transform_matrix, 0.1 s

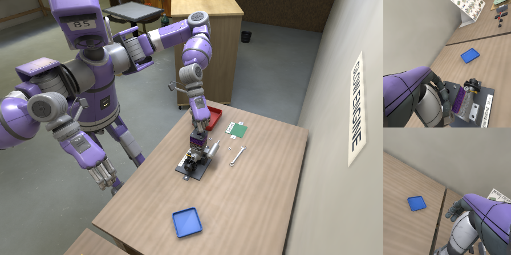R 428 -273 262, 0 0 -100, 100 -1 0, 69, tips 15 5 125, 21 89 125, 4 89 126, -12 89 122. L 473 125 159, -1 0 -100, -87 49 1, 0, tips 18 -35 106, 20 -55 108, 6 -43 65, -10 -42 57. Base. Camera 876 -425 796, -46 58 -68, 79 61 -1
right matrix: 0.006 1.000 -0.004 0.428 1.000 -0.006 0.001 -0.273 0.001 -0.004 -1.000 0.262; gripper: 0.069; thumb: 0.015 0.005 0.125; index: 0.021 0.089 0.125; middle: 0.004 0.089 0.126; ring: -0.012 0.089 0.122
left matrix: -0.491 -0.871 -0.006 0.473 -0.871 0.491 0.004 0.125 -0.001 0.007 -1.000 0.159; gripper: 0.000; thumb: 0.018 -0.035 0.106; index: 0.020 -0.055 0.108; middle: 0.006 -0.043 0.065; ring: -0.010 -0.042 0.057
base: 0.000 0.000 0.000

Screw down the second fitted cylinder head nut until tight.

right matrix: 0.007 1.000 -0.004 0.428 1.000 -0.007 0.000 -0.273 0.000 -0.004 -1.000 0.262; ring: -0.012 0.088 0.122
left matrix: -0.740 -0.673 -0.004 0.474 -0.673 0.740 0.007 0.125 -0.002 0.007 -1.000 0.158; thumb: 0.019 -0.044 0.101; index: 0.021 -0.046 0.103; middle: 0.006 -0.044 0.063; ring: -0.010 -0.042 0.056
